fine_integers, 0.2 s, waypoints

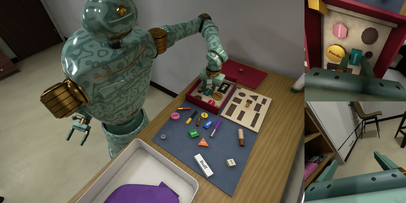R -132 -323 497, 36 -89 -28, -93 -36 -4, 110. L 409 335 766, 0 0 -100, -100 -6 0, 34. Base. Camera 620 -271 1367, -50 45 -74, 74 67 -9
-13193,-32333,49693,17134,-12112,13195,11000,40901,33465,76578,22820,-21570,-30,3442,0,0,0

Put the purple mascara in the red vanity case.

-13185,-32335,49692,17135,-12112,13194,11000,40826,33469,77385,22816,-21574,-29,4242,-10,14,1
